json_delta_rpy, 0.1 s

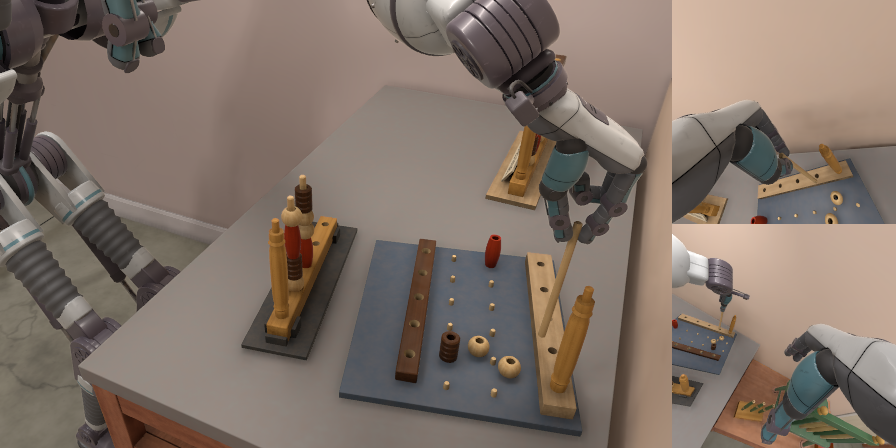R 644 -392 511, 0 0 -100, 100 0 0, 119, tips 21 -14 152, 30 130 154, 6 130 155. L 1001 -50 234, 1 1 -100, -89 -46 -1, 0, tips 21 -45 153, 24 -70 155, 9 -54 87. Base. Camera 1012 -674 627, -38 73 -57, 89 46 0

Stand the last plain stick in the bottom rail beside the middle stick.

{"left": {"position": {"x": -19.6, "y": 2.6, "z": 7.0}, "rotation": {"roll": 0.0, "pitch": 0.0, "yaw": -0.5}, "middle": {"middle_x": 0.0, "middle_y": -0.3, "middle_z": -1.4}}}
